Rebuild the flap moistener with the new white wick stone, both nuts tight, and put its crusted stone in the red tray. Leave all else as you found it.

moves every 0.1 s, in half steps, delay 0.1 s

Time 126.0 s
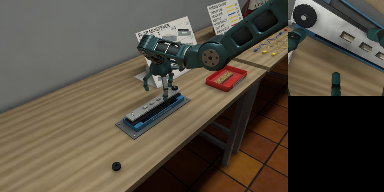C534 R516628452500600500428500430110t500436653i555532652m445532652e554565398

R564492520500460500500t500511500i492495500m508496500
R560490514500436500500t500513500i489494500m510494500
R544492508502420500500i489494500m510494500
R528496504502412500500i490494500m510494500
R512502502500410500500t500502500i490494500m510494500
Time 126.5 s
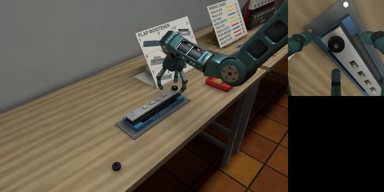C534 R529626456500600500480500402083t500449653i543525652m457525652e570576391

R504508504500412500500t500504500i490494500m510494500
R500510504502428500500t500509500i490494500m510494500
R500510502502448500500t500512500i490494500m510494500
R502506498500474500500t500512500i490494500m511494500
Rt500513500i490494500m511494500
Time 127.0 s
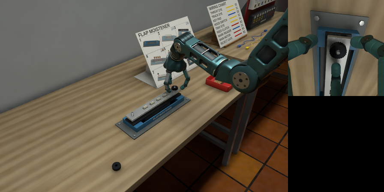C534 R530628457500600500536500407052t500461653i528516653m471517653e576579388

Rt500513500i489494500m511494500
R500500500500500500500t500513500i489494500m511494500
Rt500513500i495497500m505497500
Rt500506499i500500499m505497499
Rt500506499m500500499
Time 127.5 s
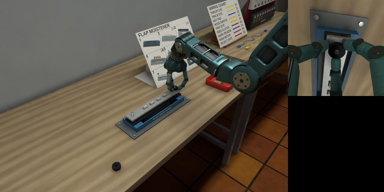C534 R530628456500600500536500407027t500479653i520512654m481511653e576579388

Rt500504498i492495497m507496497
Rt500509496i484491494m513493494
R500500500t500511495i481489492m516491492
hold
hold
